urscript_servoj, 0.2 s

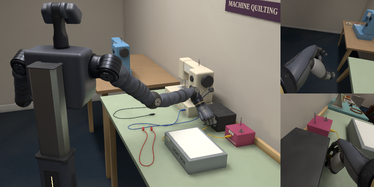R joints 36 28 26 43 -38 -86 125, 444 -706 31, 18 -35 -92, -89 -46 0, 0, tips 13 37 105, 19 57 108, 7 45 63, -11 44 56, -23 42 51. L joints 24 27 -38 125 -8 -101 110, 534 170 194, 54 -31 -79, -50 -87 0, 48, tips 15 -4 124, 15 -89 125, 6 -43 74, -10 -40 66, -21 -39 60. Torso joints 795. Base. Camera -1309 -734 894, 90 24 -36, 25 -97 -1
servoj([0.6318, 0.4942, 0.4605, 0.7519, -0.6652, -1.5087, 2.1781]) # right
rq_move(255) # right
set_thumb([0.013, 0.037, 0.105]) # right
set_index([0.019, 0.057, 0.108]) # right
set_middle([0.007, 0.045, 0.063]) # right
set_ring([-0.011, 0.044, 0.056]) # right
set_little([-0.023, 0.042, 0.051]) # right
servoj([0.4263, 0.4675, -0.6717, 2.1816, -0.1392, -1.7582, 1.9266]) # left
rq_move(129) # left
set_thumb([0.015, -0.004, 0.124]) # left
set_index([0.015, -0.089, 0.125]) # left
set_middle([0.006, -0.043, 0.074]) # left
set_ring([-0.010, -0.040, 0.066]) # left
set_little([-0.021, -0.039, 0.060]) # left
set_torso([0.795])
set_base([0.000, 0.000, 0.0000])

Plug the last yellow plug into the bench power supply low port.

servoj([0.5836, 0.4833, 0.4691, 0.8293, -0.6466, -1.5048, 2.1256]) # right
set_thumb([0.022, 0.059, 0.090]) # right
set_index([0.024, 0.033, 0.090]) # right
set_middle([0.007, 0.044, 0.062]) # right
set_little([-0.022, 0.042, 0.051]) # right
servoj([0.4280, 0.4657, -0.6732, 2.1793, -0.1403, -1.7586, 1.9263]) # left
rq_move(128) # left
set_thumb([0.015, -0.003, 0.124]) # left
set_index([0.015, -0.090, 0.125]) # left
set_middle([0.007, -0.043, 0.073]) # left
set_ring([-0.010, -0.040, 0.065]) # left
